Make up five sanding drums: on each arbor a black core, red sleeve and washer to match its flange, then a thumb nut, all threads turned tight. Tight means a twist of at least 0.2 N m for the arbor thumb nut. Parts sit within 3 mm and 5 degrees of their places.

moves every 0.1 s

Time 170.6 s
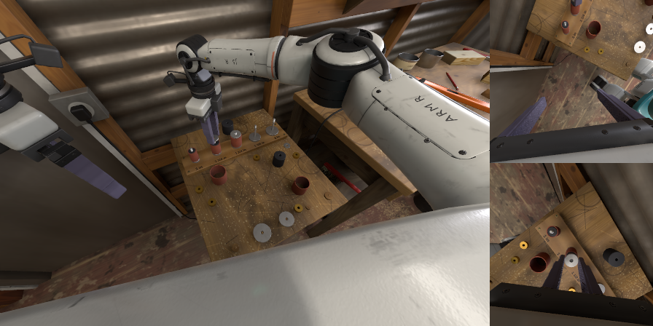C555 R471608353500600500529500596033e535531314 L422576293500600500588500453128e369527243 E488555

R500505500500512500500
R500505500500517500500
R500505500500519500500
R500505500500515500500
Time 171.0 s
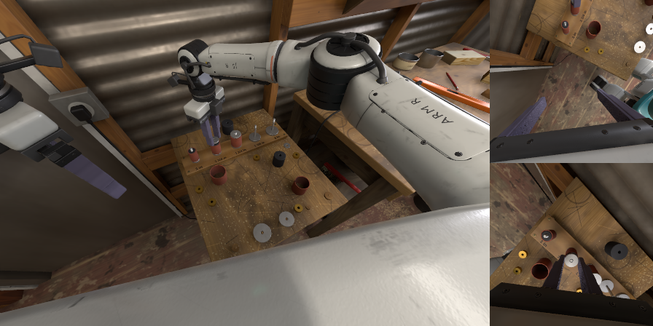C555 R471610353500600500549500587033e535532314 L422576293500600500588500453128e369527243 E488555

R500506500
R500505500
hold
hold
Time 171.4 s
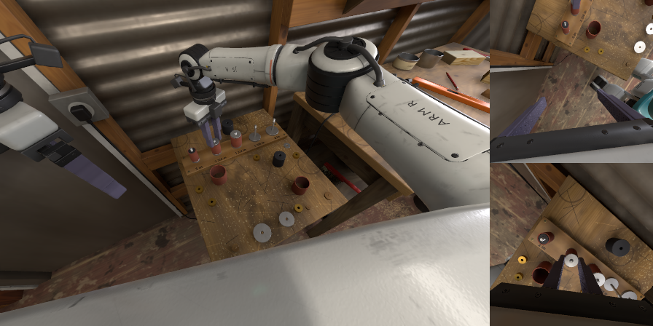C555 R471612353500600500554500584033e535533314 L422576293500600500588500453128e369527243 E488555

hold
R500500500500500500511
hold
hold
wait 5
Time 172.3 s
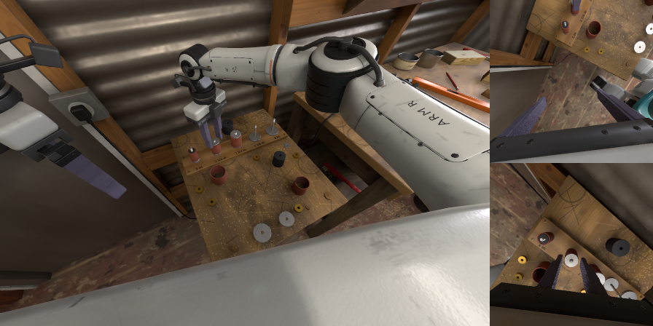C555 R471612353500600500554500584044e535533314 L422576293500600500588500453128e369527243 E488555

R501490505501500502500
R502481511503500505520
R504483521505500507500
R506491531506500508500
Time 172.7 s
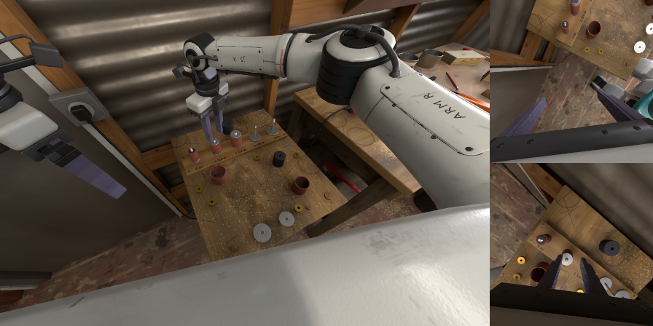C555 R472607358494600504554500584044e539530315 L422575293500600500588500453128e369527243 E488555

R509500540507500511500
R510507545508500513500
R511510546508500514500
R510511544508500513500
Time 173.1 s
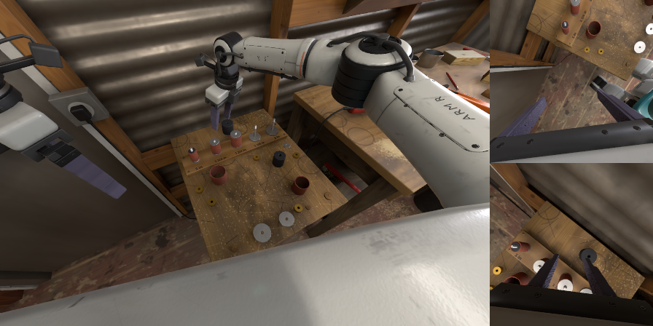C555 R476608376476596515554500584064e549535317 L422575293500600500588500453128e369527243 E488555

R508512536507500510500
R506512525505500506500
R503511513503501503500
R500509505502501502500
